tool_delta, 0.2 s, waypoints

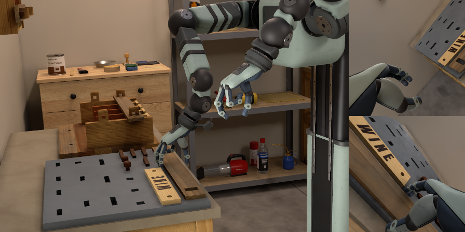R -27 502 1512, 0 100 0, -97 0 -23, 72, tips 13 -3 104, 20 82 106, 5 81 105, -8 34 55. L 127 271 1155, 0 100 0, 98 0 21, 35, tips 13 -16 104, 20 -63 105, 5 -63 105, -8 -34 55. Base. Camera 540, -1 23 97, 100 5 0

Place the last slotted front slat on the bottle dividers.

R500491505500500500501t500499500i500500500m500500500r500500500 L500500500500500500499t500500500i500500500m500501500r500500500
